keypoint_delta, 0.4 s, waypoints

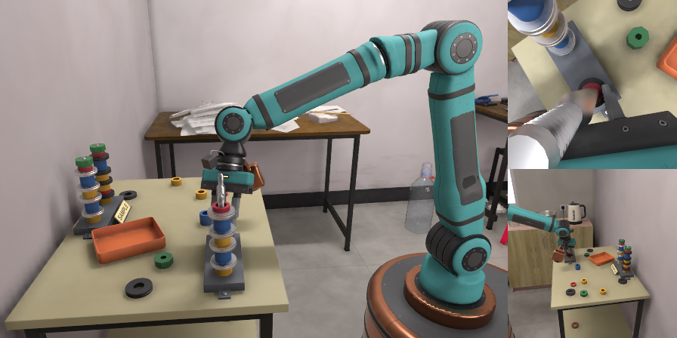R -72 423 770, -11 91 -40, -97 0 26, 33. Camera 489, 0 35 94, 100 1 0

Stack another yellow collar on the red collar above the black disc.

R498493506513500496487500503
